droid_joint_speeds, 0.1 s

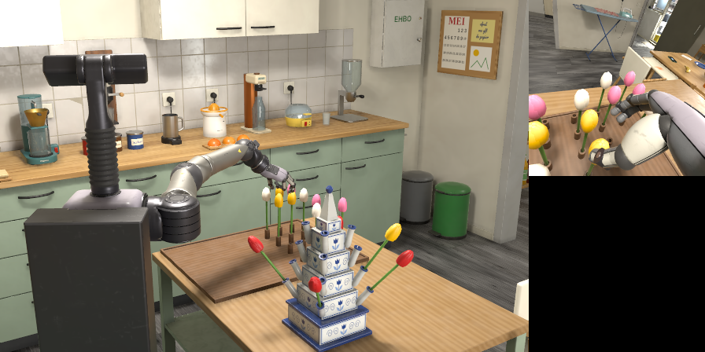R joints 92 -8 -93 46 61 -59 90, 663 -430 219, 49 -15 -86, -33 -94 -3, 50, tips 13 8 104, 20 70 105, 5 70 105, -8 34 55. Torso joints 824. Base. Camera -1265 -337 833, 96 -2 -28, -2 -100 -1

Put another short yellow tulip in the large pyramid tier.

[-0.03, 0.01, 0.01, -0.06, -0.02, 0.01, 0.06, 0.38, 0.000, 0.000, 0.000, 0.000, 0.000, 0.000, 0.000, 0.000, 0.000, 0.000, 0.000, 0.000, 0.000, 0.000, 0.000, 0.00]
